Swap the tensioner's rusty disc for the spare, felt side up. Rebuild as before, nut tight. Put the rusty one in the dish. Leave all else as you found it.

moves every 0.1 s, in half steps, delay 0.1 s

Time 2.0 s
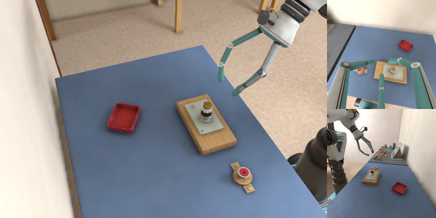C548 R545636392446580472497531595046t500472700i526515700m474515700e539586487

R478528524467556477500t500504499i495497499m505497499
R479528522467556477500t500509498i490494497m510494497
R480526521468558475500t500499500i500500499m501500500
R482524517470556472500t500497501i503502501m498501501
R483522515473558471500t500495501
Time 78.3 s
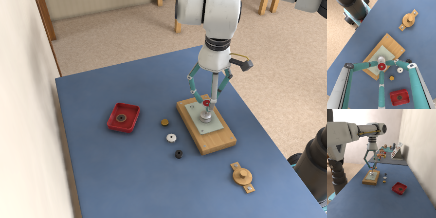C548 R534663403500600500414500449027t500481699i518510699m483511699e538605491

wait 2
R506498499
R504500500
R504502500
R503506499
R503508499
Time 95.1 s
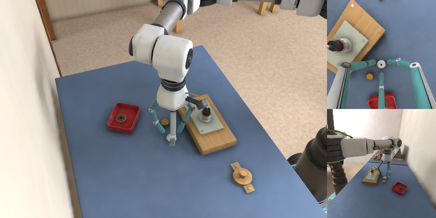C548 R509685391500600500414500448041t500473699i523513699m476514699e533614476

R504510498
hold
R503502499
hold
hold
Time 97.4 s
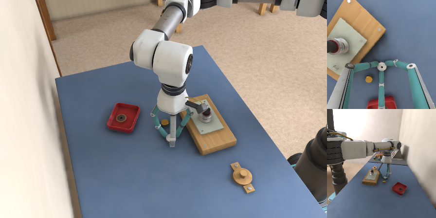C548 R509687391500600500414500448023t500484699i516509699m484510699e533615476

R512432503
R529408511
R545398519500502500500
R562400529
R577410536
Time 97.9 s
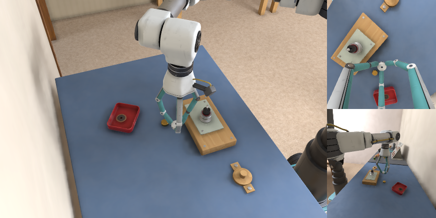C548 R513671393500600500414499449023t500484699i516509699m484510699e534609478

R591428543
R596448546e521474553
R583478540e519488545
R564504530
R538518514
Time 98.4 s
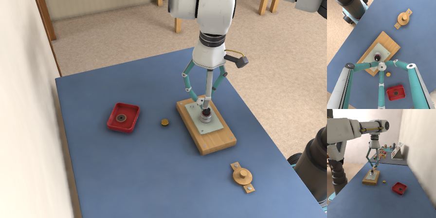C548 R531659402499600500414499449023t500484699i516509699m484510699e537602488

R517518506
R506510499
Ri486491495m514493495
R502502497
hold
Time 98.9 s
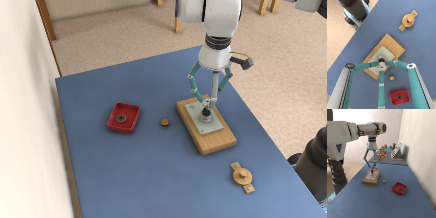C548 R534662404500600500414500449023t500484699i516509699m484510699e538604491

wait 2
R503498499
R504498500
R504500500
R504502500
R503506499
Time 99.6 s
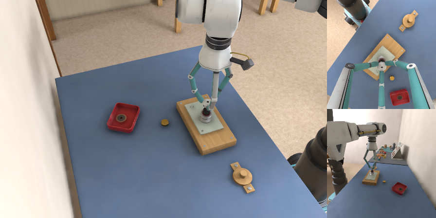C548 R535663404500600500414500449023t500484699i516509699m484510699e538604491

R503508499
R503508499
R503510499
R503510499
R504510498t500509498i486492495m514492495
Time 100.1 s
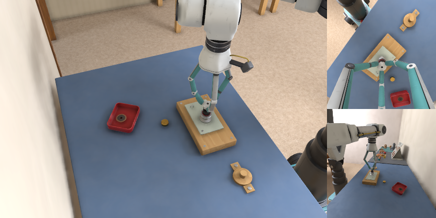C548 R535665404500600500414500449023t500484699i516509699m484510699e539606491

R502508497
R502510497
R501510498
R503510499
R503508499
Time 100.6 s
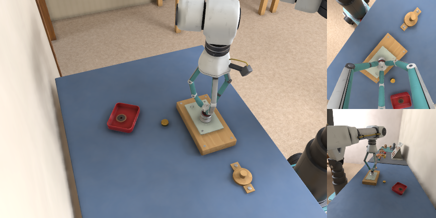C548 R535667404500600500414500449023t500483699i516509699m484510699e538607491

R503506499
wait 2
Rt500505499i493496498m507496498
Rt500499500i499500500m500500501
Ri501500500m499501500
Rt500498500i501501500m499501500
Rt500498500i502501500m498501499
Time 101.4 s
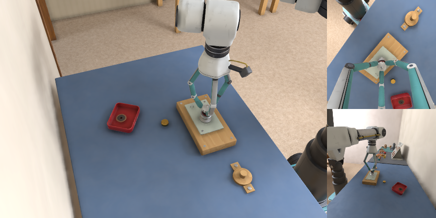C548 R535669404500600500414500449027t500481699i518510699m482511699e539607491

Rt500497500i502501500m498501500
R504496498t500494500i505503500m495503500
Rt500494500m496502500
Rm497501500
hold
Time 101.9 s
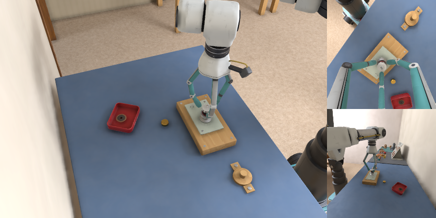C548 R535669404500600500414500449039t500475699i522513699m478513699e539607491

R501496498
R501490498
R501482498
R503472499
R496462500
R479450499
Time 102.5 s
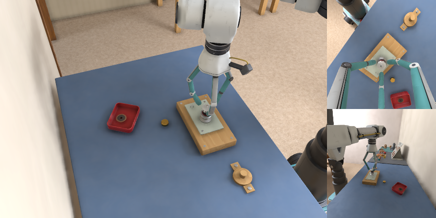C548 R535666404500600500414500449040t500474699i523513699m477513699e539606491

R452452501
R420470500
R400500501
R392526503
R399552503e495518492
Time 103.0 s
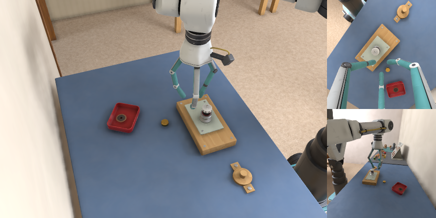C548 R518661404501600500414500449040t500474699i523513699m477513699e538604489

R412572504
R435580502
R460576501
R482560498
R496536500
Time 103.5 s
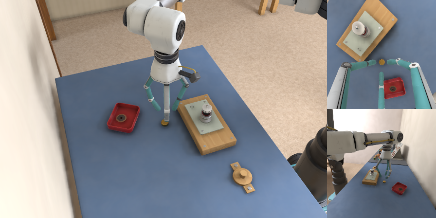C548 R504675405501600500414501449040t500474699i523513699m477513699e537609487

R501518498
R503506499
R504502498
hold
hold
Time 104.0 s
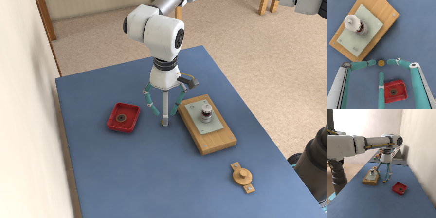C548 R504679405500600500414500449040t500474699i523513699m477513699e537612487

hold
R503516499
R503532499
R503538499
R503528499
R503516499
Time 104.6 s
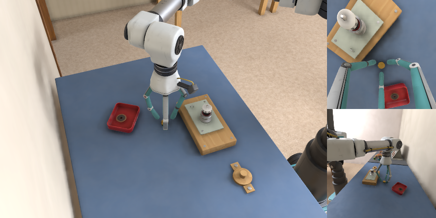C548 R504685405500600500414500449040t500474699i523513699m477513699e537614487

R503510499
hold
hold
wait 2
Rt500505500i496498500m503498500
hold
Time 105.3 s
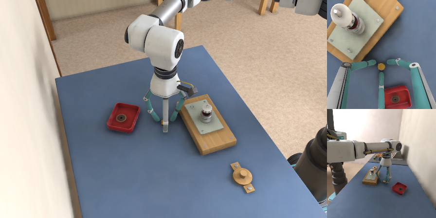C548 R504687405500600500414500449040t500474699i523513699m477513699e537615488

Rt500505500i496498500m504498500
Rt500505500i496498500m503498500
Rt500505500i496498500m503498500
Rt500505500i496498500m503498500
Rt500505500i496498500m503498500
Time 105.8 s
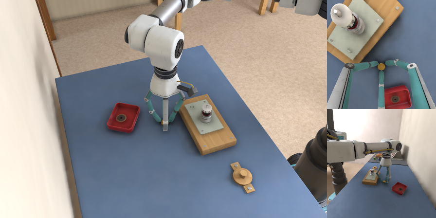C548 R504687405500600500414500449024t500483699i516509699m483510699e537615488

Rt500505500i496498500m503498500
Rt500501500i500499500m500501500
Rt500505498i494495497m507496498
Rt500510496i487492495m513492495
Rt500513495i482490493m518489493
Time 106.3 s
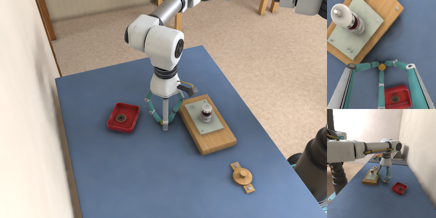C548 R504687405500600500414500449020t500486699i514508699m484509699e537615488

hold
hold
R503492499
R503482499500498500500
R508458498500488500500
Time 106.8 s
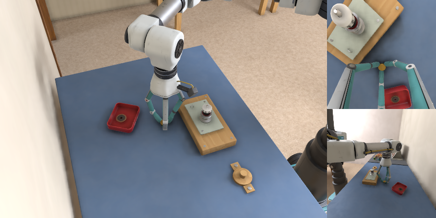C548 R504686405500600500414500449018t500487699i513509699m485509699e537615488

R515434498500478500500
R534410495500470500500
R554400496502466501500
R576404496500466500500
R590414495500466500500
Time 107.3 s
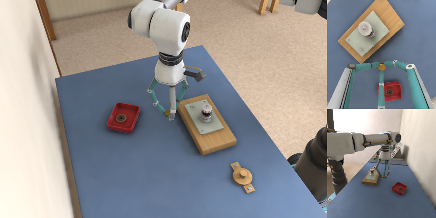C548 R508673405500600500423500436018t500487699i513509699m485509699e537609488

R603430494501466498500
R607448494501466498500e505476508
R596476494501466498500
R576500496501468498500
R544514497501478498500
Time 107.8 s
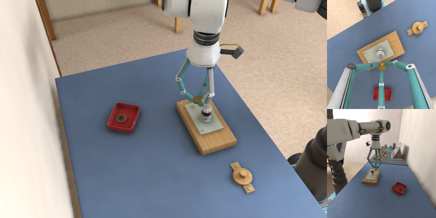C548 R529659404499600500442500419018t500487699i513509699m485509699e538603490

R521514497
R507510497i484489493m518491493
R504506498
hold
hold
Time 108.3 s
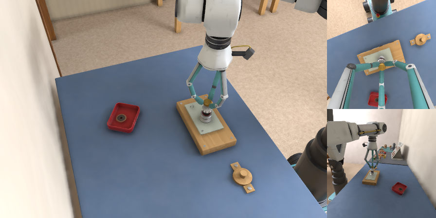C548 R535662404500600500450500413018t500487699i514508699m486509699e538605490

hold
R503498499
R503498502i483491493m516490493
R505500503
R506502501
R504504500
R503506499
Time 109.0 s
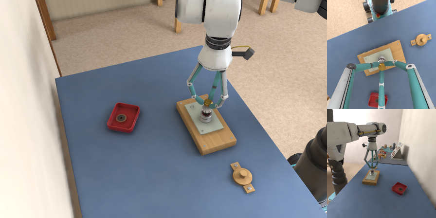C548 R535663404500600500450500414018t500487699i513508699m485509698e538605491

R501506498
R501506498
R502506497
hold
R503500499
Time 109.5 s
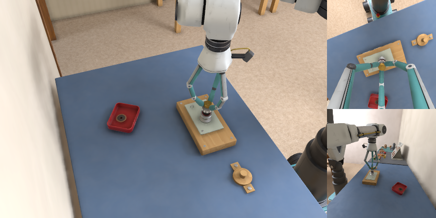C548 R535664404500600500450500414018t500487699i513508699m485509698e538606491

R503500499
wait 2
R503500499500540500500
R504500498500580500500
R502500497500612500500
R503500495502624501500e501494503
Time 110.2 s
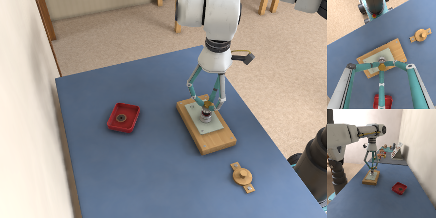C548 R535664404500600500435500424018t500487699i514508699m486509698e538606491

R502500497502630501500
R500500496502636501500
R500500496500638500500
R500500496500640500500i482492493m515490494e502494504
R499500497500640500500
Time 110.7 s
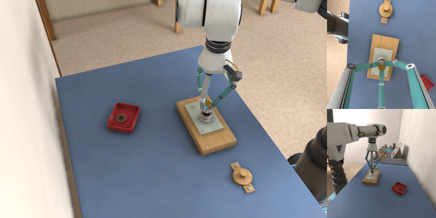C548 R535665403500600500401500510018t500486699i514508699m486509698e538605490

R499500497500640500500
R501500498500640500500
R500500500500640500500e504492505
R500500500502640501500
R500500500502640501500
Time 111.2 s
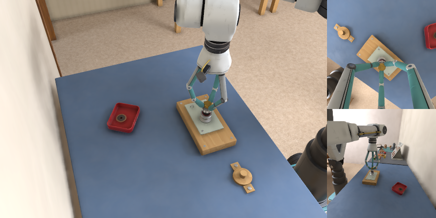C548 R534665403501600500459500591018t500487699i513508699m485508698e538603491

R502500501502638501500
R502500501500638500500
R502500501500640500500e505492508
R504500500500640500500
R504500500500640500500
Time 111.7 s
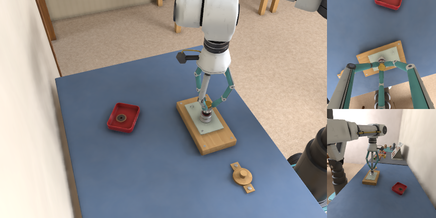C548 R534665403501600500557500582018t500486699i513508698m485508698e539602491

R504500500500638500500
R504500500500638500500
R506500499502640501500e502492504
R504500498500640500500
R504500498500640500500
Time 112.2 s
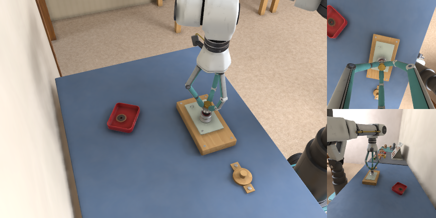C548 R534665404500600500598500482018t500486699i513508698m485508698e539599492

R504500498500640500500
R503500495500636500500e502490504
R503500495500624500500
R503500495500604500500
R502500497500568500500
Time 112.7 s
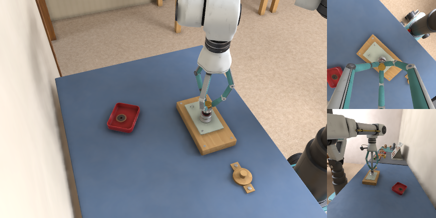C548 R534665404499600500538500408018t500486699i513508698m486508698e539597492

R500500496500534500500
hold
hold
hold
R501498498500500500500
hold
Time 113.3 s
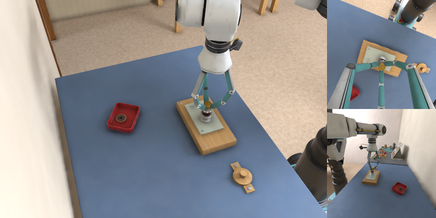C548 R535665404500600500517500401018t500486699i513508698m485508698e539597492

hold
hold
R503498499
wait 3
R502500497t500509497i488494496m511493496
R500500496500490500500t500502499i497498499m503498499
R500500496500452500500t500499500i501500500m499500500
R500500496500410500500t500499500i501501500m499501500
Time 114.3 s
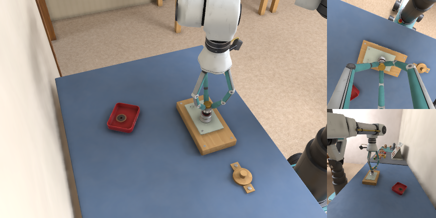C548 R535665404500600500518500402019t500485699i514508699m485508698e539597492

R502500497500380500500t500499500i501501500m498502500
R501498498500368500500t500499500i502501500m498502500
R503498499500364500500t500499500e502510508
R503498499500364500500m501500500
R504498498500364500500
